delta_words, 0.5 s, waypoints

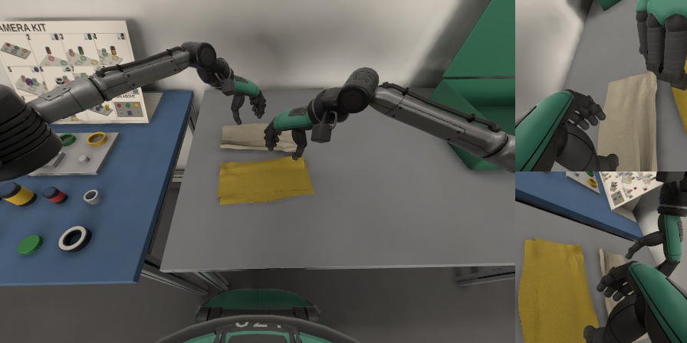R 67 376 342, -1 100 0, -85 -1 52, 52, tips 15 13 124, 21 80 125, 4 80 125, -13 81 122, -27 83 110. L -26 382 484, 1 100 1, -86 1 -51, 52, tips 15 -14 124, 21 -80 125, 4 -80 125, -13 -81 122, -28 -83 109. Base. Head 0 46. Camera 471, 0 81 59, 100 0 0

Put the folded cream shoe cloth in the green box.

R left 38 down 39 near 21 ccw 23 open 2t500500500i500501500m500501500r500501500l500501500 L right 29 down 40 away 6 tipaway 1 cw 22 open 2t500502500i500500500m500498500r500500500l500500500 B500500500 E500499
